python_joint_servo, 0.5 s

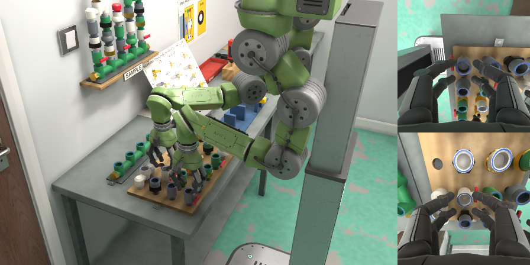R joints -43 2 46 47 140 118 3, 423 116 80, 0 -1 -100, -100 0 0, 32, tips 18 -24 147, 18 24 146, -18 24 146, -18 -23 146. L joints -2 -44 38 108 46 -128 -132, 289 191 78, 0 0 -100, 100 0 0, 32, tips 18 24 147, 18 -24 147, -18 -24 147, -18 24 147. Torso joints 778. Base. Camera -179 1073 904, 37 -76 -53, -90 -44 0
right.servo_j([-0.743, 0.043, 0.806, 0.818, 2.443, 2.057, 0.047])
right.gripper.move(0.032)
right.move_thumb(0.018, -0.024, 0.147)
right.move_index(0.018, 0.024, 0.146)
right.move_middle(-0.018, 0.024, 0.146)
right.move_ring(-0.018, -0.023, 0.146)
left.servo_j([-0.035, -0.771, 0.670, 1.891, 0.804, -2.241, -2.302])
left.gripper.move(0.032)
left.move_thumb(0.018, 0.024, 0.147)
left.move_index(0.018, -0.024, 0.147)
left.move_middle(-0.018, -0.024, 0.147)
left.move_ring(-0.018, 0.024, 0.147)
torso.move(0.778)
base.move(0.000, 0.000, 0.000)

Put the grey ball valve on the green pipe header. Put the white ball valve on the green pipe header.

right.servo_j([-0.744, 0.056, 0.752, 0.829, 2.470, 2.012, 0.176])
right.gripper.move(0.027)
right.move_thumb(0.018, -0.020, 0.147)
right.move_index(0.018, 0.021, 0.146)
right.move_middle(-0.018, 0.021, 0.146)
right.move_ring(-0.018, -0.020, 0.146)
left.servo_j([-0.035, -0.759, 0.642, 1.865, 0.765, -2.177, -2.242])
left.gripper.move(0.026)
left.move_thumb(0.018, 0.020, 0.147)
left.move_index(0.018, -0.020, 0.147)
left.move_middle(-0.018, -0.020, 0.147)
left.move_ring(-0.018, 0.020, 0.147)
